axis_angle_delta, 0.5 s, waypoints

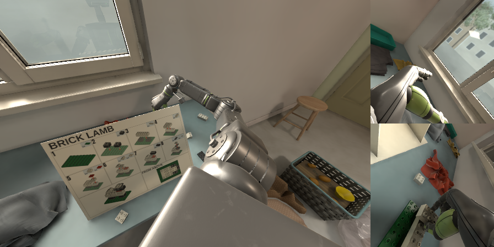R 493 -488 807, 24 -14 -96, 49 87 0, 13, tips 15 28 124, 15 67 125, 7 45 63, -10 42 56, -22 42 51. L 511 202 1087, 62 -77 -12, -78 -63 -2, 96, tips 15 12 123, 21 -106 124, 4 -106 125, -13 -107 122, -28 -104 102. Head -59 44. Camera 64 -72 1283, 37 -62 -70, -86 -52 0

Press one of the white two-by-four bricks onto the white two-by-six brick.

right position: -0.1 0.0 -0.7; gripper: 0.0; thumb: 0.3 3.5 -1.5; index: 0.7 -3.5 -1.6; middle: 0.0 0.0 0.0; ring: 0.0 0.0 0.0; little: 0.0 0.0 0.0
left position: 0.0 0.0 0.0
